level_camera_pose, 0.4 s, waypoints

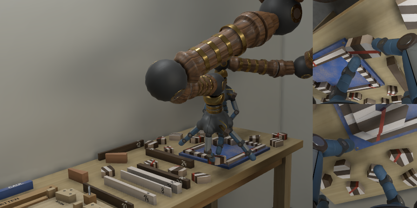R 285 493 1855, -1 100 0, -94 -1 35, 58, tips 0 -39 179, 145 0 158, 0 39 179, -144 0 159. L 205 512 1457, 5 98 20, -51 19 -84, 36, tips 0 30 179, 144 0 159, 0 -25 180, -145 0 159. Base. Camera 590, -1 21 98, 100 4 0
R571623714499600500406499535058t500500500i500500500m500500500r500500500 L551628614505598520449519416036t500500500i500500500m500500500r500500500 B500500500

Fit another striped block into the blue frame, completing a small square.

R579623736500600500401500488058m500499500r499500499 L559623637495598519491519402020t500485494i487500509m500524487r513500510
